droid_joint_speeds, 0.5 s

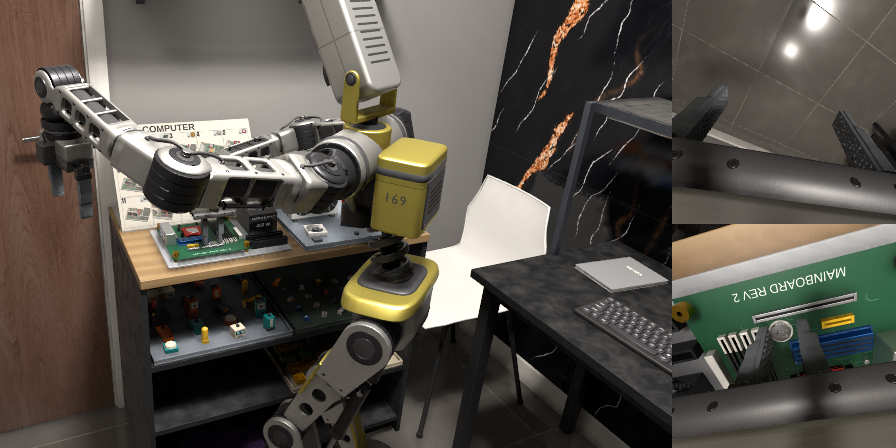R joints 73 19 -91 82 75 -80 103, 468 -53 37, 1 1 -100, 64 77 1, 27. L joints 122 68 -102 81 -81 109 -98, 432 444 332, 0 0 -100, -92 38 0, 110. Torso joints 406. Base. Camera -400 1227 798, 34 -84 -41, -91 -40 7

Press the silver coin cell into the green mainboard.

[0.03, 0.01, 0.02, 0.03, 0.02, -0.04, 0.01, 0.80, 0.00, 0.00, 0.00, 0.00, 0.00, 0.00, 0.00, 0.00, 0.000, 0.000, 0.000, 0.000]
